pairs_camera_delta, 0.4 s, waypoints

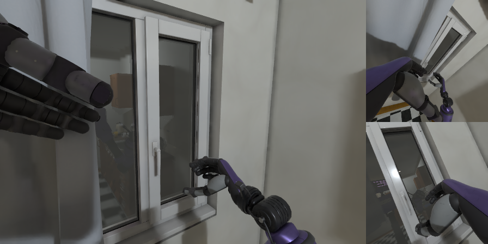R 38 240 807, -87 23 44, 26 -55 80, 106, tips 26 16 218, 36 148 220, 7 148 219, -22 149 213, -49 153 191. L -139 -34 284, 81 42 40, 44 1 -90, 168, tips 26 19 216, 37 -182 218, 7 -183 219, -22 -184 213, -49 -181 180. Camera 1740, 1 -99 -16

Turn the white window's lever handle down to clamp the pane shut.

done
